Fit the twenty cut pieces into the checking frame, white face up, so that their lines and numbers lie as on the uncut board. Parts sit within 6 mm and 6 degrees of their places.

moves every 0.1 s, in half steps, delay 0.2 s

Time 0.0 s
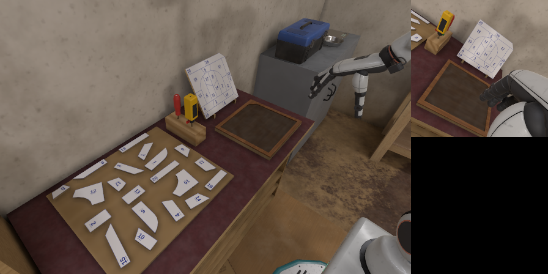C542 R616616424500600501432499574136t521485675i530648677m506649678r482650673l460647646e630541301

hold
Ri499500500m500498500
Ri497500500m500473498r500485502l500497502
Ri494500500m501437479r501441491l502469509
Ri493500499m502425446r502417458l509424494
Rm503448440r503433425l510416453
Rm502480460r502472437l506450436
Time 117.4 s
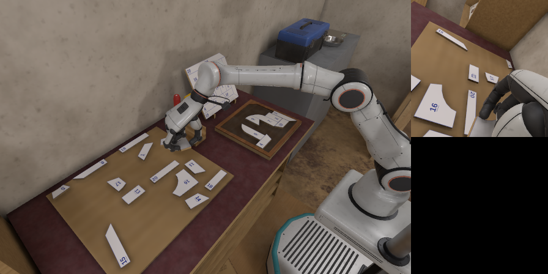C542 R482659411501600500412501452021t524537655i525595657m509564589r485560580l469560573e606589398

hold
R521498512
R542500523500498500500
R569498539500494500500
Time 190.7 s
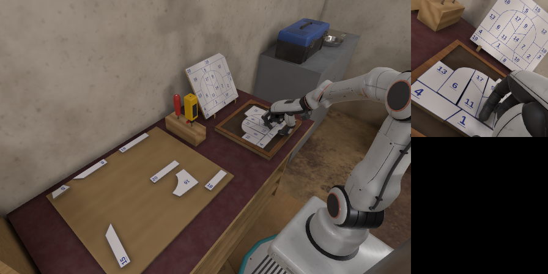C542 R584680460496600503425495566016t525540655i525591657m509564589r485561579l469559572e611565352

Rm500499508r500499507l501498505
Rm500500509r500499504l501498508
Rm500499508r500500503
Rl501499505
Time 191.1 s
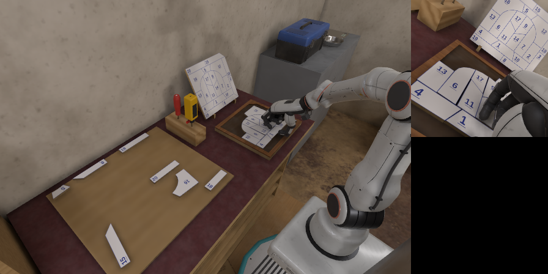C542 R584680460496600503425495566018t524539655i525594657m509563598r486559587l469556578e611565352

Rm499500503r500500503
Rr500500503l501500502
R498496498m500500501r500500503
R490484495
R478468492r500499502
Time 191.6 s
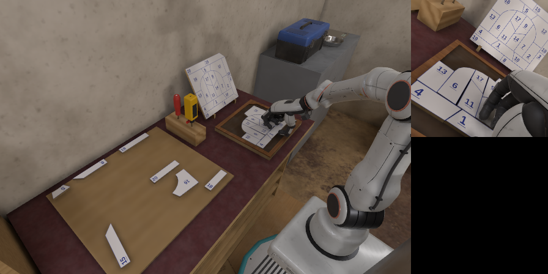C542 R584680460496600503425495566018t524539655i525594657m509562605r486558591l470555584e611565352

R451460484
R424460474
R408468467
R404474463
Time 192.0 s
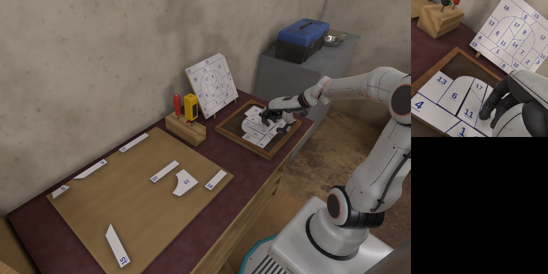C542 R578674458495600503425495566018t524539655i525594657m509562605r486557594l470555585e611565347

R405480459498498500500
R403482457
R405484455
R407486453500500500500
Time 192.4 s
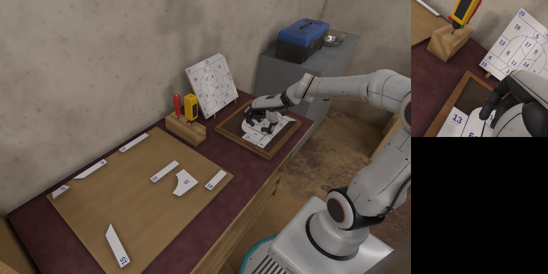C542 R558669450497600502425496566018t524539655i525594657m509562605r486557594l470555585e612565339

R407488451
R405490451
R405494453
R403496457498500502500
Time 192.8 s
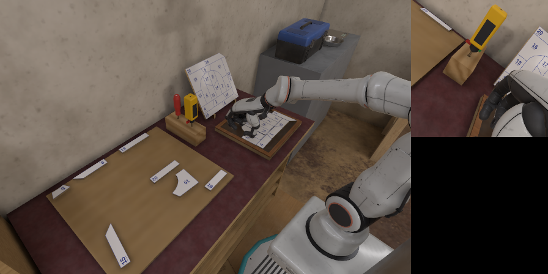C542 R537666440498600502424497565018t524539655i525594657m509562605r486557594l470555585e615565337

R401498461
R400500463
R398502467
R398502471498498502500
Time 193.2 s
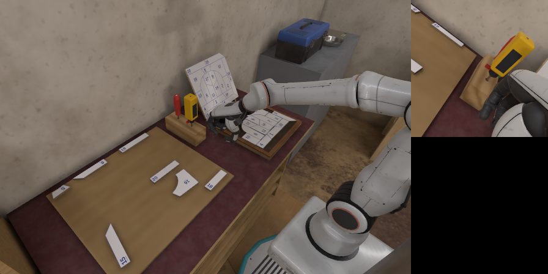C542 R516664430498600502424497565018t524539655i525594657m509562605r486557594l470555585e613565342

R398504475498498500500
R397506479
R397508481
R397508483
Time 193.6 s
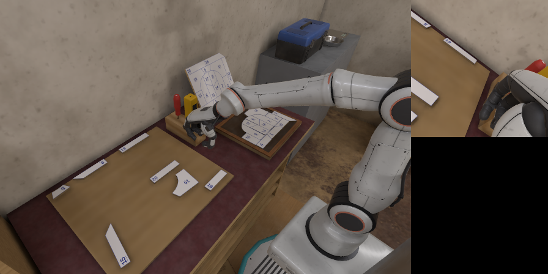C542 R493665423499600501424499565018t524539655i525594657m509562605r486557594l470555585e602565350

R397508485
R397510487500500502500
R399514489
R404516491500500502500
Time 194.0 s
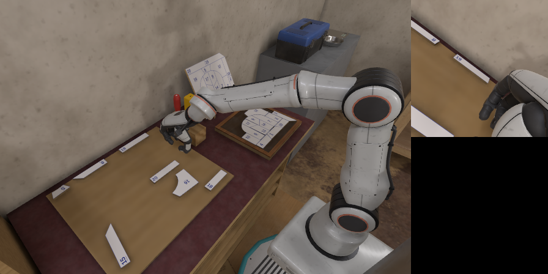C542 R470667418499600500424499565018t524539655i525594657m509562605r486557594l470555585e587569356

R428518495
R456518497
R482510501
R498502502
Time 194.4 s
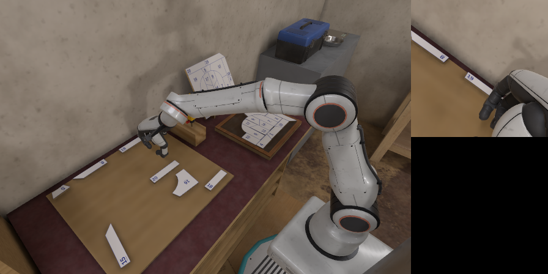C542 R450670416500600500424500565018t524539655i525594657m509562605r486557594l470555585e571576361

hold
hold
hold
hold
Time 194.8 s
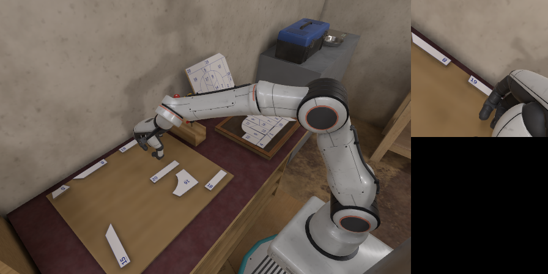C542 R447672415499600500424499565018t524539655i525594657m509562605r486557594l470555585e568577361

R504498502
R506498502
hold
hold
hold
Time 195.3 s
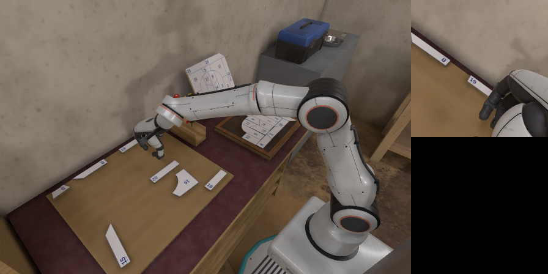C542 R447672416498600500424499565018t524539655i525594657m509562605r486557594l470555585e569577361

Rt505503501i499504502m500500501
Rt535520502i498528510m499503524r500499507l500500502
Rt560546492i501573505m496538563r498513549l499500519
Rt559568472i506591484m496612561r492573576l489531556
Rt528576455i513565477m499638516r490634541l476591551
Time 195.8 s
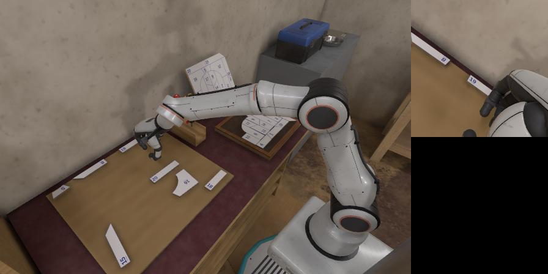C542 R447672416498600500424499565016t549551658i522615666m508562624r486556600l470555587e569577361

Rt495563456i512527483m502608471r493620495l471608514
Rt485537472i508512488r498562474l484578479
Rt486514491i503508491m500513487r500517487l497531478
Rt492503501i501506494m500503496r499510491l502511489
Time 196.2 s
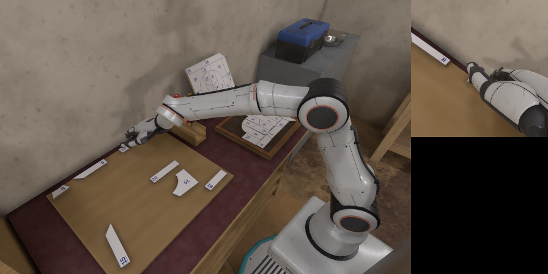C542 R447672416498600500424499565042t591640608i536696645m506712652r476690653l443655637e569577361

R502498502498500498500t495501502m500501498r499509491
R500498506496498496500
R497498510495498492500
R495494510493498489500
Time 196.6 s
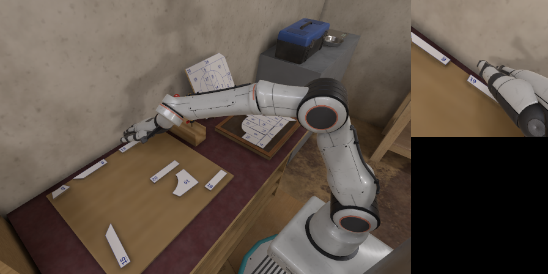C542 R447672416500600499424500565042t579648605i538704637m506718645r475705640l444674621e568577361

R495492512491496485500
R495488516487496481500
R495490516487496481500
R495492512489496485500
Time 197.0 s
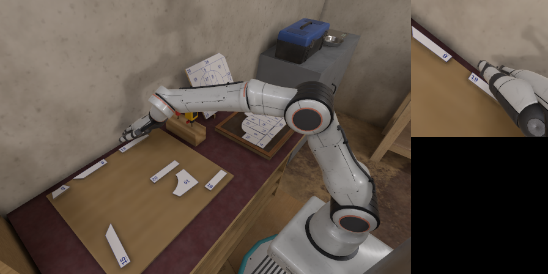C542 R447671418510599493423512562041t579648605i538704637m506718645r475706638l444674621e563581365

R497494508493496489500
R497496508495498492500
R500504506494498494500
R500514504496498496500
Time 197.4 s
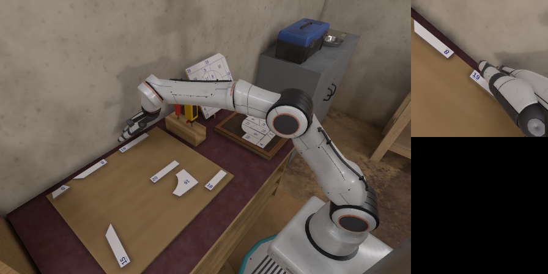C542 R446670420521597487423525559041t579648605i538704637m506718645r475706638l444674621e555589370

R500514504
hold
hold
hold
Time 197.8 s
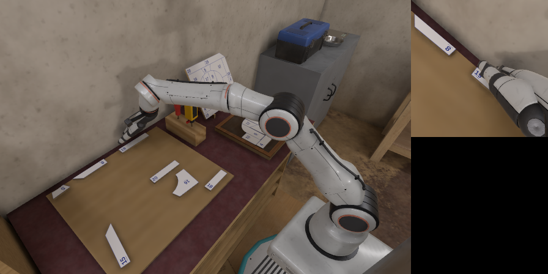C542 R445672421524596485423529557041t579648605i538704637m506718645r475706638l444674621e552593372

hold
R504506498
R506514496
R506516496
R506512496
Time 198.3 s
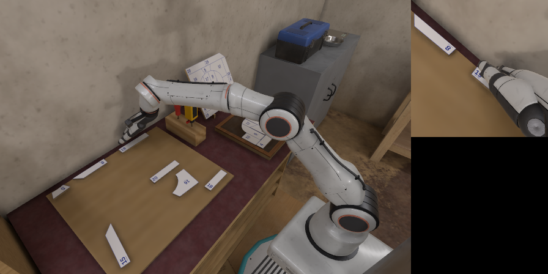C542 R445673421524596485423528557041t579648605i538704637m506718645r475706638l444674621e552593372

R511508493
R515504487
R521498485500500500500
R523496484
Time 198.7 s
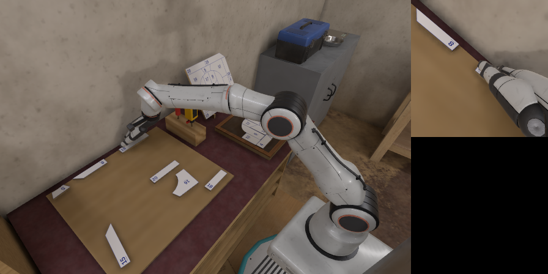C542 R447676420524596485423528557041t579648605i538704637m506718644r475706638l444674621e553592371

R526498480
R526498478
R528498478
R528498478
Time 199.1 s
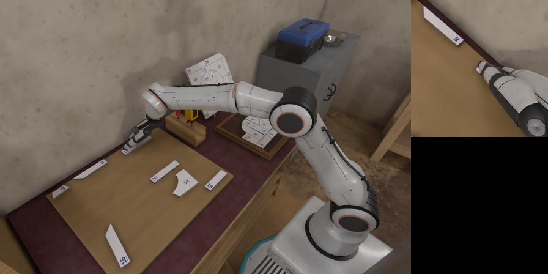C542 R451676416524596485423528558042t579648605i538704637m506718644r475706638l444674621e557587369

R528498478
R524498480
R519498485
R515498489
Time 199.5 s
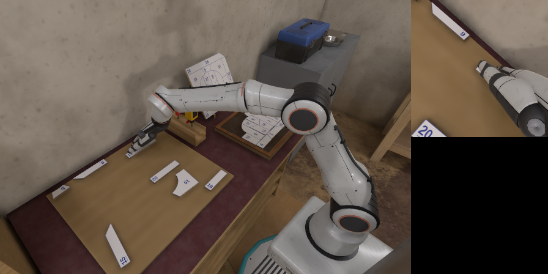C542 R457676411524596485423528557042t579648605i538704637m506718644r475706638l444674621e562582366

R510498495
hold
hold
hold
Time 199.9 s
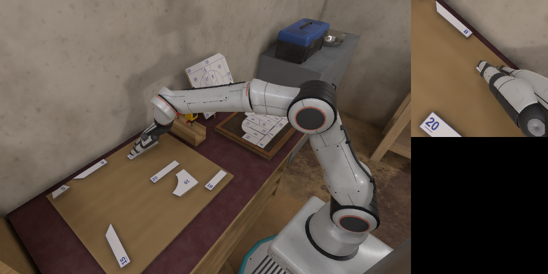C542 R459676409524596485423528557042t579648605i538704637m506718644r475706638l444674621e565580364

R496484498
R484470493
R462466477500496506500
R442474464497490514500
